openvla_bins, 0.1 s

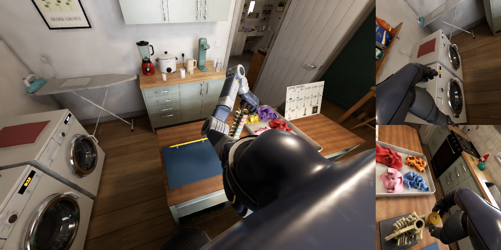R 338 -78 724, 0 71 71, 92 28 -29, 23, tips 15 28 124, 25 67 126, 6 64 125, -10 41 57, -22 41 51. L -564 153 219, 0 71 70, 64 54 -54, 96, tips 15 12 123, 21 -106 124, 4 -106 125, -13 -107 122, -28 -104 102. Base. Head -40 45. Camera 1626, 0 -71 -70

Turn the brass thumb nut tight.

128 128 128 128 128 128 75 128 128 128 128 128 128 128 128 128 128 128 128 128 128 128 128 128 128 128 128 128 255 128 128 128 128 128 128 128 128 128 128 128 128 128 128 128 128 128 128 128 128
